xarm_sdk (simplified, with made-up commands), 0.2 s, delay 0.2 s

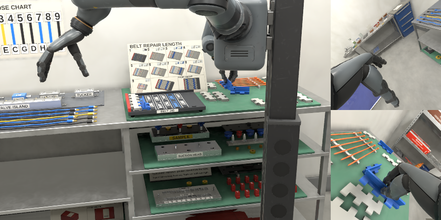R 104 -536 106, 0 -1 -100, -91 -41 0, 1, tips 17 37 123, 24 56 125, 6 54 124, -13 51 121. L 542 404 351, 0 0 -100, -92 -39 0, 96, tips 17 13 122, 29 -106 123, 6 -107 125, -18 -107 121. Base. Camera 38 1457 598, 19 -93 -31, -98 -18 -3
right.set_servo_cartesian([103.9, -535.8, 106.4, 179.9, -0.7, -65.8])
right.set_gripper_position(7)
right.move_thumb(16.9, 37.4, 123.3)
right.move_index(24.2, 55.6, 124.8)
right.move_middle(5.6, 53.8, 124.0)
right.move_ring(-12.9, 50.6, 121.0)
left.set_servo_cartesian([542.0, 403.7, 351.4, -179.9, -0.1, -67.2])
left.set_gripper_position(850)
left.move_thumb(16.9, 12.6, 122.0)
left.move_index(29.1, -106.0, 123.5)
left.move_middle(5.6, -106.9, 124.6)
left.move_ring(-18.0, -107.0, 121.0)
base.move(0.0, 0.0, 0.0)

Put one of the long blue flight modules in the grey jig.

right.set_servo_cartesian([196.8, -499.5, 105.6, 179.9, -0.7, -65.3])
right.set_gripper_position(1)
right.move_thumb(18.9, 57.1, 115.9)
right.move_index(23.3, 43.9, 120.0)
right.move_middle(5.6, 50.5, 122.8)
right.move_ring(-12.9, 47.0, 119.4)
left.set_servo_cartesian([542.0, 403.4, 351.5, -179.9, -0.1, -67.2])
